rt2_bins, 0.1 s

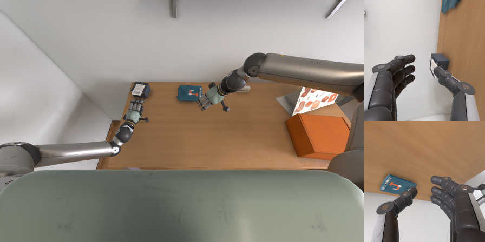R 542 -122 1083, 21 38 -90, -64 75 16, 26, tips 0 -23 145, 23 21 146, 0 21 146, -23 21 147. L 591 263 1001, 97 -17 -18, -17 4 -98, 36, tips 0 28 145, 23 -26 147, 0 -26 147, -23 -27 147. Base. Head 0 60. Camera 122 2 1622, 49 0 -87, 0 -100 0

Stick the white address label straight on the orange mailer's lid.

0 128 128 128 128 128 128 202 128 128 128 128 128 128 128 128 128 128 128 128 128 128 128 128 128 128 182 128 128 128 128 128 128 128 128 128 128 128 128 133 142 128 128 128
